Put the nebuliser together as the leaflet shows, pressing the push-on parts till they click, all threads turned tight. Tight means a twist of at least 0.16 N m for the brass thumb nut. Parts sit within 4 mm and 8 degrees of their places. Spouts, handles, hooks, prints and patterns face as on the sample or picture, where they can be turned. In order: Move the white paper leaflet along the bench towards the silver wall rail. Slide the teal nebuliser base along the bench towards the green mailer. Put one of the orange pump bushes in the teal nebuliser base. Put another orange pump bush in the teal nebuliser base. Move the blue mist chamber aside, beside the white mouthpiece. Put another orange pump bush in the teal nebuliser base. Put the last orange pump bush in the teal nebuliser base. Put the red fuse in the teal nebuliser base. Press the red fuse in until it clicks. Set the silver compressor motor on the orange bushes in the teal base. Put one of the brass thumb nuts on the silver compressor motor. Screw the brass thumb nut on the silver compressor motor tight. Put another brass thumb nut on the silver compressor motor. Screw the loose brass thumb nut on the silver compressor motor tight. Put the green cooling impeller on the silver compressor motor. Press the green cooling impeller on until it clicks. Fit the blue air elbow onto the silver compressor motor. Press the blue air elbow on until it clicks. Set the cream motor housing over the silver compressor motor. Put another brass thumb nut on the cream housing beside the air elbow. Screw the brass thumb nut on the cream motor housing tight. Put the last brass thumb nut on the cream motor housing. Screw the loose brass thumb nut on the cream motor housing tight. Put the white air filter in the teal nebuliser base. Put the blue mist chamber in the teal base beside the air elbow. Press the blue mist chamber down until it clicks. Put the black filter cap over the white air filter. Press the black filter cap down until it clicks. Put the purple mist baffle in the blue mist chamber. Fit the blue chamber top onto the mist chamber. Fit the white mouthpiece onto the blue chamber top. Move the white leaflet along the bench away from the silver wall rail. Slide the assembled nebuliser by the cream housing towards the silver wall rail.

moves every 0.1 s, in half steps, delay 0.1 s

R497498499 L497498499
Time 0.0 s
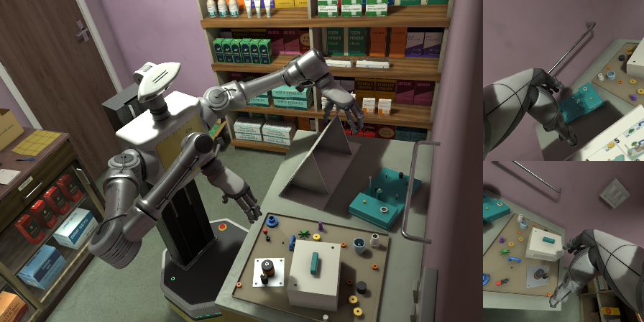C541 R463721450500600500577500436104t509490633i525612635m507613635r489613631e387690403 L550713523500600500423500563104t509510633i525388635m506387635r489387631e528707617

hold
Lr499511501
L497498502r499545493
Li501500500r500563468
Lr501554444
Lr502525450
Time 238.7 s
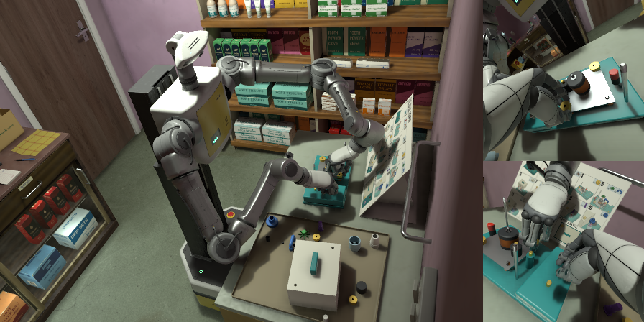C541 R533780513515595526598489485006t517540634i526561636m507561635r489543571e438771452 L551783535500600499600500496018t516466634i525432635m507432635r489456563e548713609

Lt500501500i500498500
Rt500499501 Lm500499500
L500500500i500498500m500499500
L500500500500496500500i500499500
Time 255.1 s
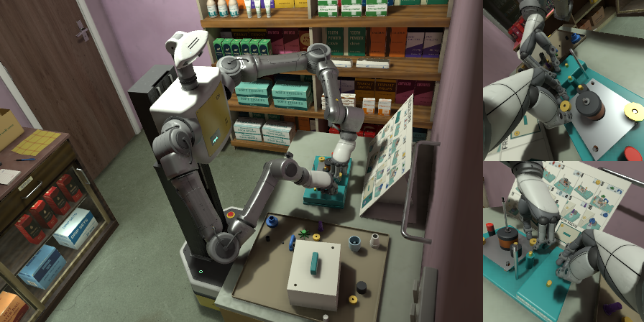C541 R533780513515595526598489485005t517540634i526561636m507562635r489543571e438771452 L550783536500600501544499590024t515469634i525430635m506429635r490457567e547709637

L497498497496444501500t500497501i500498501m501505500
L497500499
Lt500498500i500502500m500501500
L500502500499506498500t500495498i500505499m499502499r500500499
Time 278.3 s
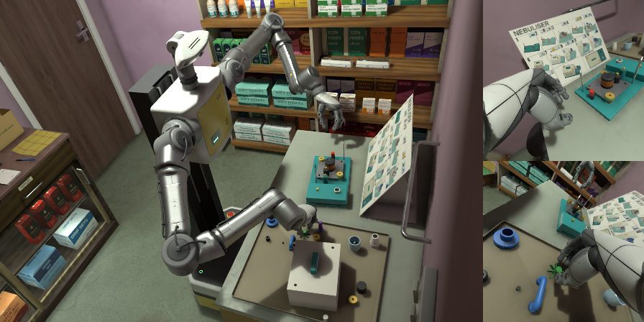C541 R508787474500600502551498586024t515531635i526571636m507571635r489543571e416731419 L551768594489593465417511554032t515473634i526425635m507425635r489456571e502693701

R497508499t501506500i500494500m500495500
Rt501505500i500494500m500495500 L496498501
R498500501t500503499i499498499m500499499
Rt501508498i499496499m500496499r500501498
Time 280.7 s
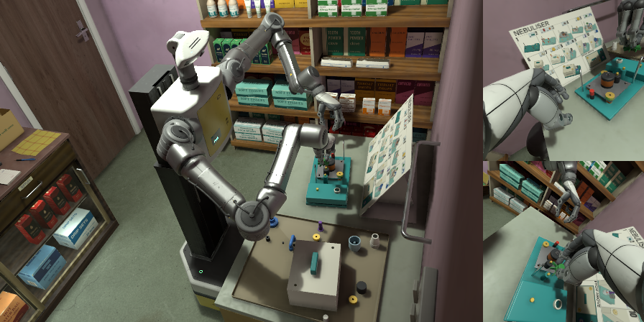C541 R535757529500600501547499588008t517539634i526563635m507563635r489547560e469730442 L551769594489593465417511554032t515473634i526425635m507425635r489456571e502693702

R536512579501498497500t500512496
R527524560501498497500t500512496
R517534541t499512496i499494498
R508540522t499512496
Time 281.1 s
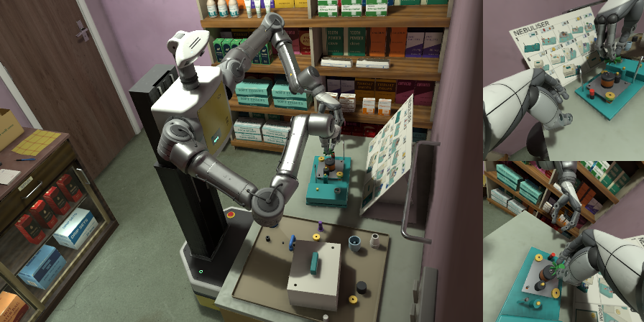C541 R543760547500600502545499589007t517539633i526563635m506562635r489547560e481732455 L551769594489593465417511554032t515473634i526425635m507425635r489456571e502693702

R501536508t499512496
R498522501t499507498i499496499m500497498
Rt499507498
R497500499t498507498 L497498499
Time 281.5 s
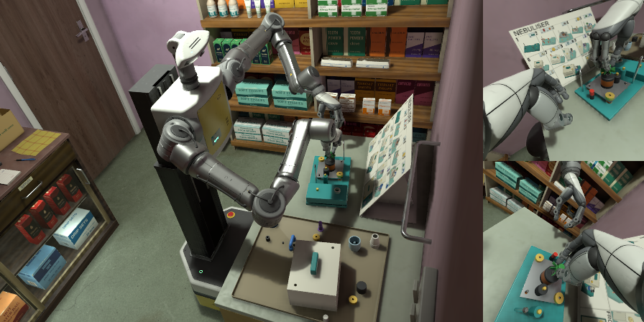C541 R544766549500600502545498589008t517539634i526563635m506562635r489547560e481736458 L550768594489593464417511554032t515473634i526425635m507425635r489456571e502693702

Rt498508498
Rt498508498
Rt498508498
Rt498508498
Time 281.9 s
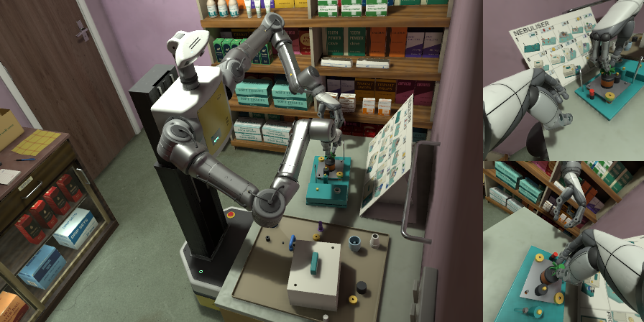C541 R544766549500600502545498589008t517539634i526563635m506562634r489547560e481736458 L551768594489593464417511554032t515473634i526425635m507425635r489456571e502693702

R497498497t498508498m500496499
Rt498508498
Rt498509497
Rt498509497
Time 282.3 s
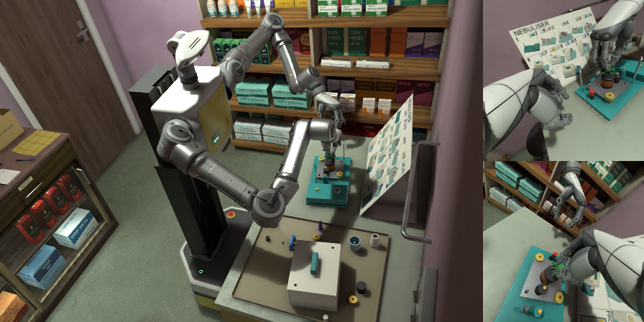C541 R544766549500600502545498589008t517539634i526563635m506562635r489547560e481736458 L551768594489593464417511554032t515473634i526425635m507425635r489456571e502693702

Rt498509497i499495499
R495498498t498508497m500495498
R494500496501500504500t498508497
R495504493t498509497
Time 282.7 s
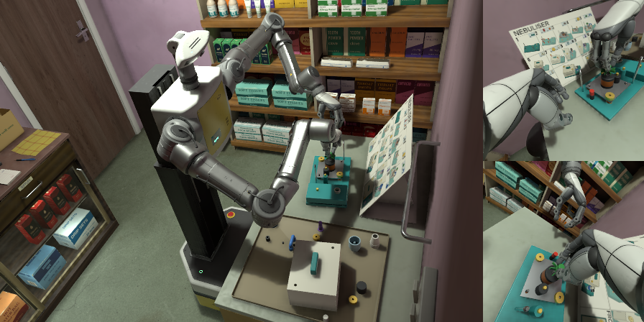C541 R543766549500600502545498589008t517539634i526563636m506562635r489547560e481736458 L551768594489593464417511554032t515473634i526425635m507425635r489456571e502693702

R496508495t498509497m500496498
R497508499t498509497
R498508501t497509497
R497506499t497509497
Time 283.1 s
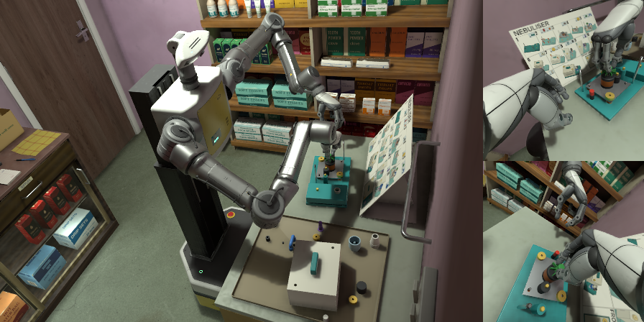C541 R543768548498600503545498589008t517539634i526562636m506562635r489547560e480737457 L551768594489593464417511554032t515473634i526425635m507425635r489456571e502693702

R497508499t497509497
Rt497509497
R497502499t497509497
Rt497509497
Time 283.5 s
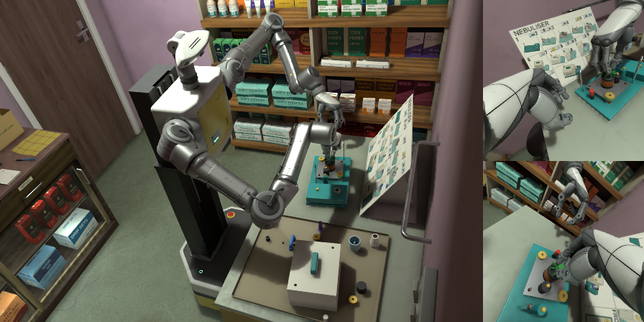C541 R543770549498600503545498589008t517539634i526562636m506562635r489547560e480738458 L551768594489593464417511554032t515473634i526425635m507425635r489456571e502693702

Rt497509497
Rt497509497
Rt498504499i500498499m500498499
Rt500501500i500499500m500499500
Rt500499500i500501500m500501500
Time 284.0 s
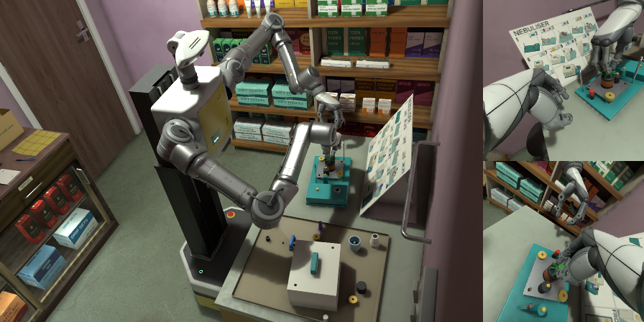C541 R543770549498600503545498589008t517538634i526563636m506562635r489547560e480738458 L551768594489593464417511554032t515473634i526425635m507425635r489456571e502693702

hold
Rt500499500i500501500m500501500
R497498499t500499500i500502500m500501500
Rt499495500i500506500m500505500
Rt499493500i500510499m500510500r500498505
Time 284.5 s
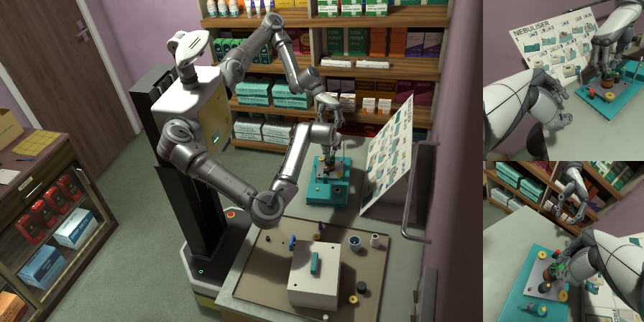C541 R543770548498600503545498589012t516537634i526565636m506564635r489547560e480738458 L551768594489593464417511554032t515473634i526425635m507425635r489456571e502693701

Ri500507500m500508500r500497507
Ri500503500r500497507
Rm501500500r500499506
R497494499t500499500
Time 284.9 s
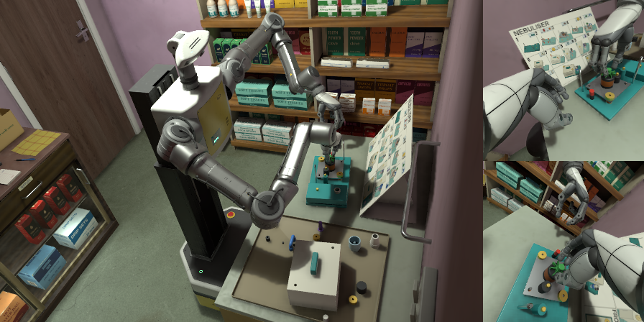C541 R543770548498600503545498589026t515530634i526573636m506572635r489544567e480738458 L551768594489593464417511554032t515473634i526425635m507425635r489456571e502693701

R497490499r500500503
R497486499
R497482499
R497484499t501503500i500496500m500497500
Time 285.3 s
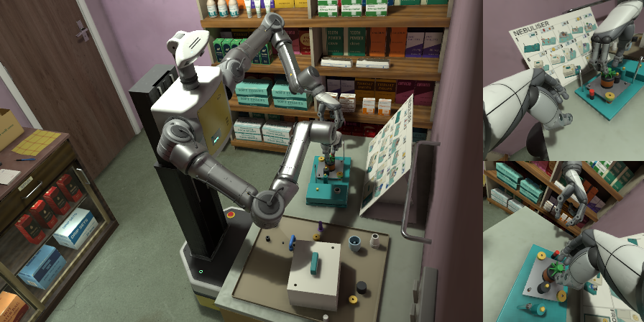C541 R543768548498600503545498589027t515530634i526572636m507572635r489543571e480737457 L551768594489593464417511554032t515473634i526425635m507425635r489456571e502693701

R496488500t501505500i500494500m500496500
R496492501497500499500i500494500m500496500
R498492501t501504500i500494499m500496500
R498496501497500499500t501504500i500494499m500496500
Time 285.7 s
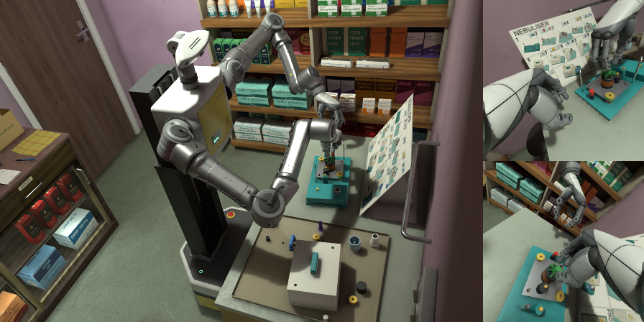C541 R543766548499600502545498589018t516534634i526567636m507568635r489543571e481736457 L551768594489593464417511554032t515473634i526425635m507425635r489456571e502693702

R497498499497500499500i500495500m500496500
R496504500t501504500i500496500m500496500
R497510499t501504500i500496500m500496500
R498516501i500495500m500496500
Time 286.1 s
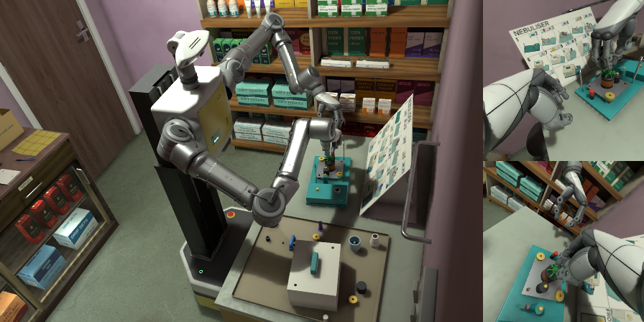C541 R543766549499600500545500589007t517538634i526560635m507563635r489543571e481735458 L551768594489593464417511554032t515473634i526425635m507425635r489456571e502693702

R498518501t501504500m500496500
R496518500t500502500i500496500m500501500
R497522497t501507498i499499499m499498499r500500499
R497528497t501507497r500500498
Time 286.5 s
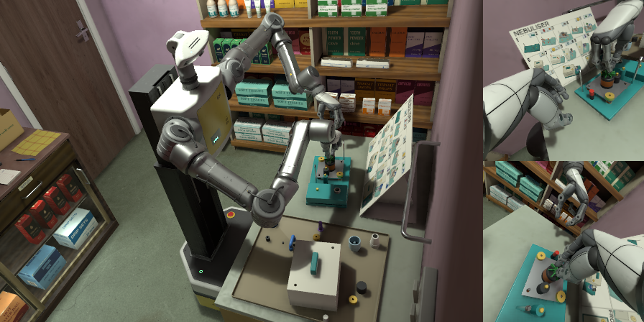C541 R543768549500600501545499589003t517540635i526556635m507560635r489543571e481736458 L550768594489593464417511554032t515473634i526425635m507425635r489456571e502693701

R497532497498500501500t501507498i499499499
R497532497t500506498r500500498
hold
hold
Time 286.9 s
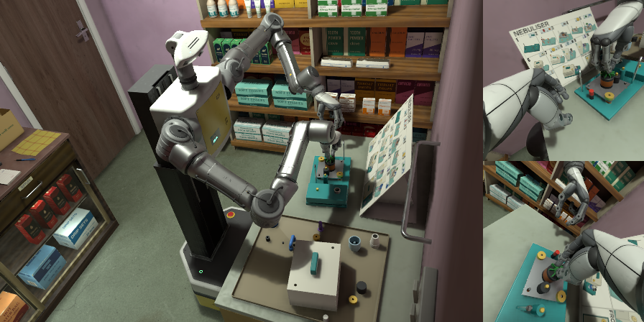C541 R543769549501600501545499589003t517540634i526557635m506560634r489543569e480737458 L550768594489593464417511554032t515473634i526425635m507425635r489456571e502693701

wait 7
R497522497
R497510497
R497494497t500503500i500499500m500499500
R497478497t500499500i500500499m500500499
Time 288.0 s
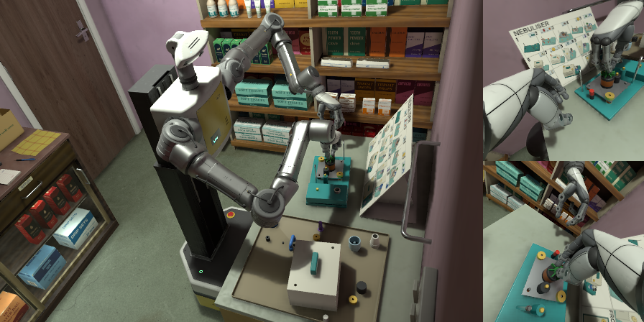C541 R543768549500600500545500589003t517540634i526557635m506560635r489543568e481737458 L550769594489593464417511554032t515473634i526425635m507425635r489456571e502693701

R497472497i500501500m500500499
R495478498t500497500i500502500m500501500
Rt499494500i500509501m500506501r500500501
R497498499i500509500m500506501r500500502
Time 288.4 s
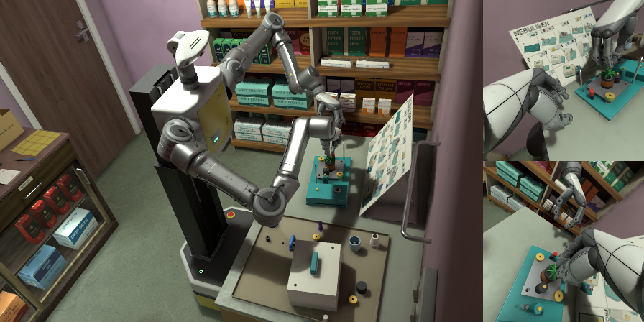C541 R543765549500600500545500589005t517538634i526558635m506561634r489543568e482734458 L550768594489593464417511554032t515473634i526425635m507425635r489456571e502693702

hold
Ri500503500m501502500r500500502
R497496499t500498500i500503500m501503500
R497484497500498500500t499497500i500504500m500504500
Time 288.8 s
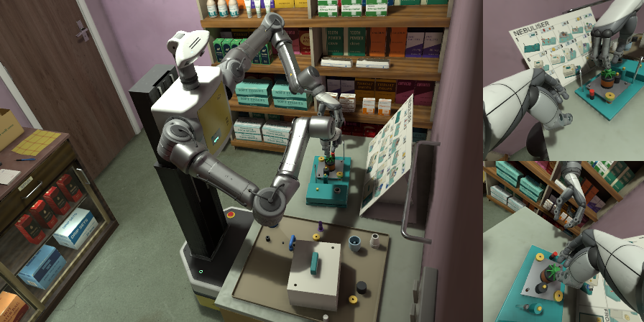C541 R543765549500600500545500589016t516534634i526566635m506566635r489543570e482734458 L551768594489593464417511554032t515473634i526425635m507425635r489456571e502693702

R493472492500496500500
R486470480500488500500t500498501i500502501
R479472465502480499500
R471476451502472499500
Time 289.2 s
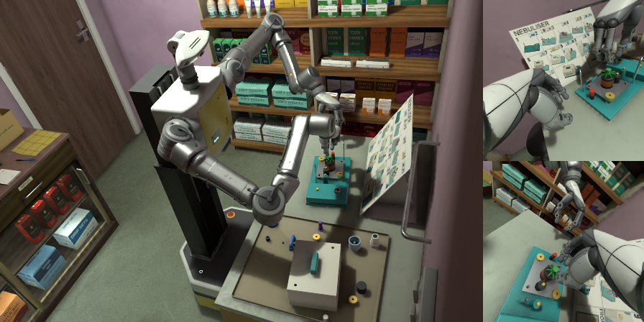C541 R542760546500600500540500592023t515531634i526571635m506570635r489543571e482731456 L551768594489593464417511554032t515473634i526425635m507425635r489456571e502693701

R466482442502468499500
R463488435500464500500
R462492433500462500500
R460494432501460502500
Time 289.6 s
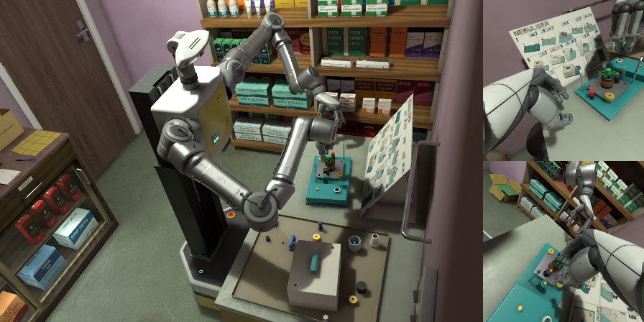C541 R535757534501600501518499598024t515531635i526570636m506570635r489543571e476728447 L550768594489593464417511554032t515473634i526425635m507425635r489456571e502693701

R459496430501460502500
R459500430501460502500
R462502431501460502500
R462504431501460502500
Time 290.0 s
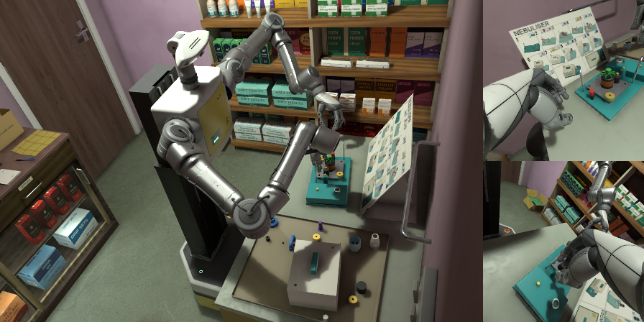C541 R527756521500600502490498599024t515531635i526570636m506570635r489543571e470725440 L550768594489593464417511554032t515473634i526425635m507425635r489456571e502693702

R462506431501460502500
R459508430501460502500
R459510430501460502500
R460510432501460502500
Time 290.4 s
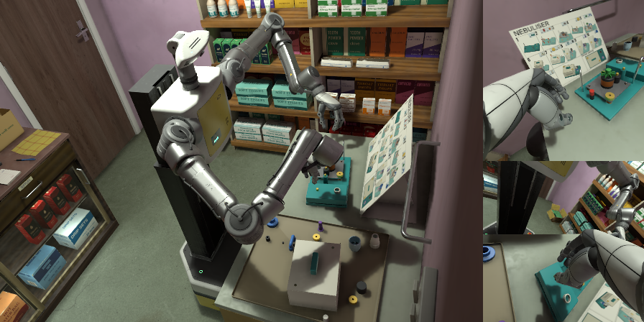C541 R520758507500600503463497593024t515531635i526570636m506570635r489543571e464725435 L551768594489593464417511554032t515473634i526425635m507425635r489456571e502693702

R460512432499460503500
R462514431499460503500
R462516431499460503500e480482482
R462518431499460503500e480458475
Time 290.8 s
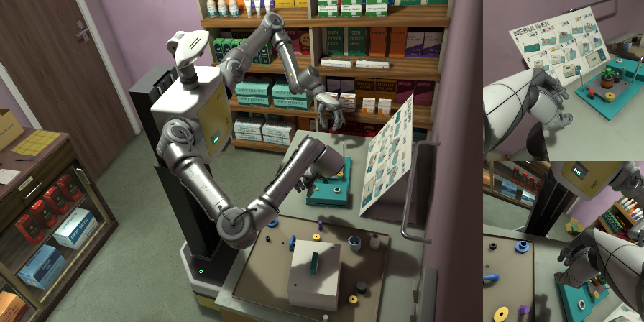C541 R513760495499600503442497581024t515531635i526570636m506570635r489543571e459724431 L551768594489593464417511554032t515473634i526425635m507425635r489456571e502693702

R459520430499460503500e479444473
R459524430501460502500e481446477
R460526432501460502500e482448481
R460532434501462502500e486454486
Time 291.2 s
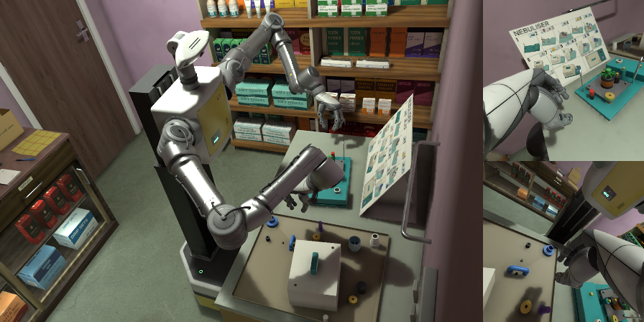C541 R504765479497600503419495559024t515531635i526570636m506570635r489543571e454715426 L550768594489593464417511554032t515473634i526425635m507425635r489456571e502693702

R464538437498464501500e484460487
R466544444498468501500e493468494
R473548455498472501500e494486496
R483546470500482500500e501508502
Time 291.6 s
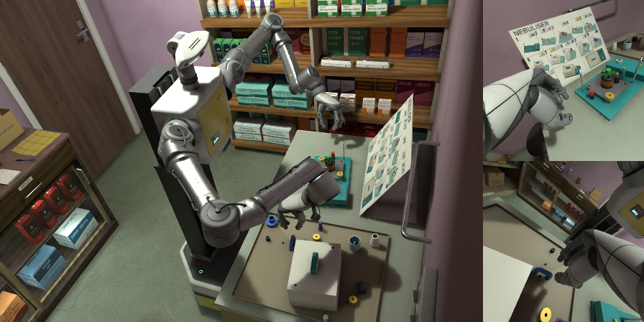C541 R497773467495600502407495537024t515531635i526570636m506570635r489543571e450706423 L550768594489593465417511554032t515473634i526425635m507425635r489456571e502693702

R491540486e501520502
R496522495
hold
hold
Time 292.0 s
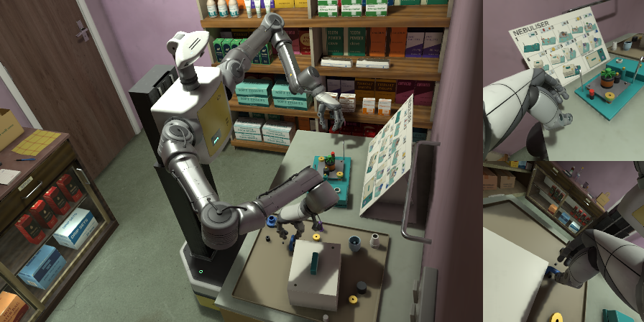C541 R496780464495600502405495532024t515531635i526570636m506570635r489543571e449708423 L551769594489593465417511554032t515473634i526425635m507425635r489456571e502693702

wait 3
R498500501
hold
hold
R500498500
hold
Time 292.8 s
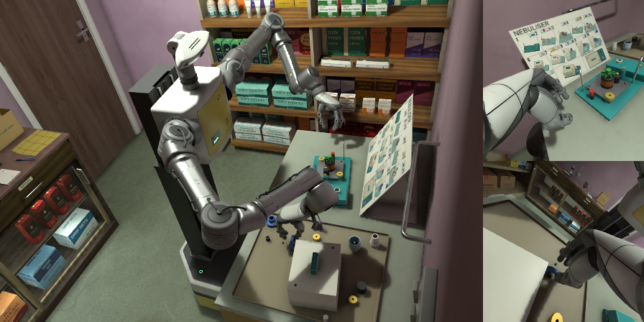C541 R496780464495600502405495532024t515531635i526570636m506570635r489543571e449708423 L550768594489593464417511554032t515473634i526425635m507425635r489456571e502693702

hold
R498512501
R499524503t501503500i500497500m500499501
R498528501t501506500i500494500m500496501
